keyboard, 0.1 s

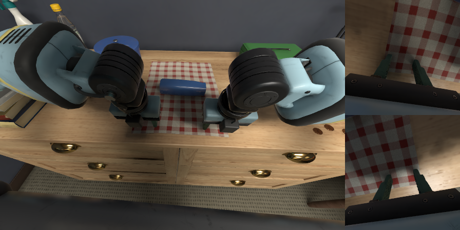R 132 324 205, 2 98 21, 100 0 -7, 50. L -85 324 219, 1 98 21, 100 0 -5, 50. Base. Head 4 53. Camera 1199, 0 79 61, 100 0 0

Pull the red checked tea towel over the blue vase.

R> a3 w1 L> d3
